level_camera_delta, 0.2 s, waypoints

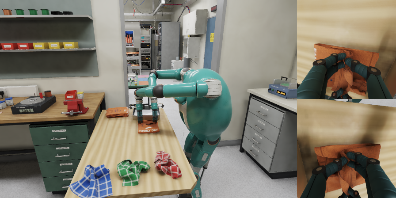R 41 617 1271, 2 96 -27, 10 -27 -96, 0, tips 0 -6 142, 12 8 145, -12 7 145. L -80 618 1263, 3 96 -26, -9 27 96, 0, tips 0 5 141, 12 -9 145, -12 -9 145. Base. Camera 668, -1 32 95, 100 2 0

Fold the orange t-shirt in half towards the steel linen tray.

R500501504505500500500t500522487i500480490m500480490 L498501505505500500500t500479487i500519490m500519490
